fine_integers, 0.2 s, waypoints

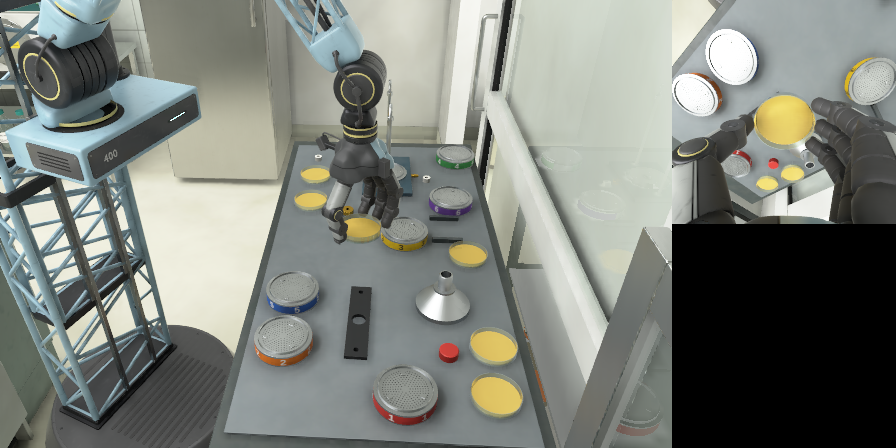R 654 68 172, 1 -1 -100, 33 94 -1, 80, tips 0 -52 176, 30 43 178, 0 52 178, -30 43 178. Base. Camera 1009 -757 787, -36 74 -57, 90 43 -1
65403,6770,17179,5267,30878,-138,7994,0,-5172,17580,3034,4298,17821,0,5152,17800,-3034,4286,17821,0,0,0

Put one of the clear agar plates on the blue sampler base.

64058,12355,19463,6097,30853,-112,6494,0,-4598,17527,3034,4293,17813,0,4377,17730,-3034,4292,17813,22,0,2
